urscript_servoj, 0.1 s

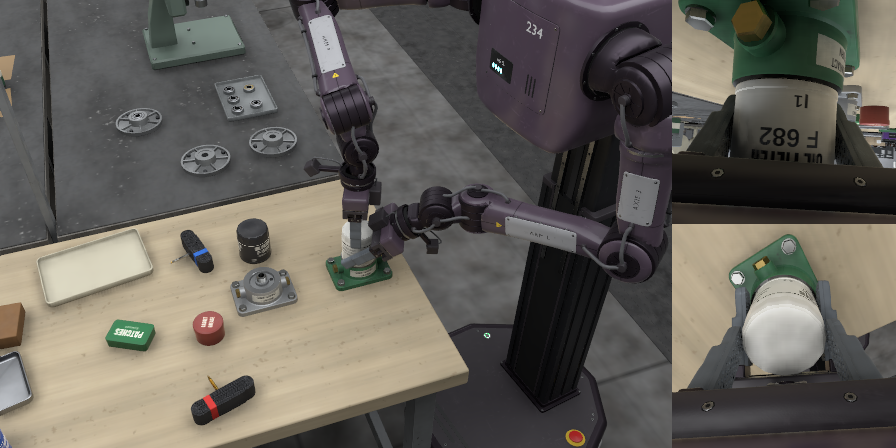R joints 82 36 -108 113 -71 -15 18, 372 -121 914, 1 0 -100, -55 -84 0, 67. L joints -6 9 -62 96 28 -31 2, 385 -130 859, 68 -45 -59, 55 83 0, 68. Torso joints 830. Base. Camera 859 813 1859, -32 -68 -66, -89 45 -3
servoj([1.4349, 0.6305, -1.8848, 1.9681, -1.2457, -0.2609, 0.3220]) # right
rq_move(100) # right
servoj([-0.0991, 0.1653, -1.0817, 1.6769, 0.4845, -0.5423, 0.0380]) # left
rq_move(98) # left
set_torso([0.830])
set_base([0.000, 0.000, 0.0000])

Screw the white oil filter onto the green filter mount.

servoj([1.4331, 0.6238, -1.8837, 1.9654, -1.2517, -0.2510, 0.3333]) # right
rq_move(122) # right
servoj([-0.1006, 0.1620, -1.0807, 1.6737, 0.4785, -0.5397, 0.0452]) # left
rq_move(122) # left
set_base([0.000, 0.000, -0.0001])
